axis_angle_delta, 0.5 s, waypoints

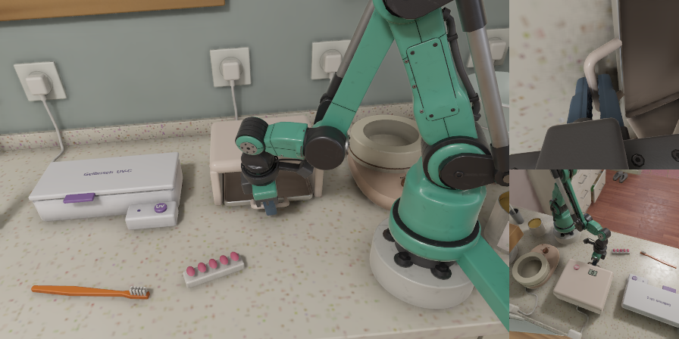R 198 -153 26, -16 -27 -95, -7 -96 28, 7. Camera 273 343 461, -9 -81 -58, -99 14 -5

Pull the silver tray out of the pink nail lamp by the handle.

position: 0.6 7.6 -0.3; rotation: 0.22 -0.31 -0.93 0.5; gripper: 0.0
